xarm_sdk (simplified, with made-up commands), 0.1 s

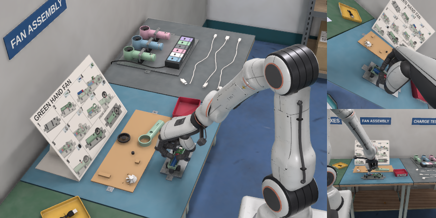R 439 -240 835, -1 0 -100, 100 -7 -1, 0, tips 24 51 154, 26 80 156, 9 60 100, -14 59 88, -31 56 81. Base. Camera 152 858 2018, 22 -73 -64, -96 -26 -2
arm.set_servo_cartesian([438.8, -239.5, 834.8, -179.7, 0.2, 85.9])
arm.set_gripper_position(0)
arm.move_thumb(24.3, 51.5, 153.7)
arm.move_index(26.4, 80.1, 155.5)
arm.move_middle(9.3, 60.5, 100.1)
arm.move_ring(-14.2, 58.6, 88.3)
arm.move_little(-30.8, 56.2, 80.8)
base.move(0.0, 0.0, 0.0)

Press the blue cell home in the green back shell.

arm.set_servo_cartesian([451.6, -229.2, 847.4, -179.7, 0.3, 86.0])
arm.set_gripper_position(51)
arm.move_thumb(24.3, 45.4, 154.4)
arm.move_index(24.9, 88.6, 156.7)
arm.move_middle(9.3, 60.5, 103.1)
arm.move_ring(-14.2, 56.6, 93.3)
arm.move_little(-30.3, 55.6, 83.6)
base.move(0.0, 0.2, 0.0)
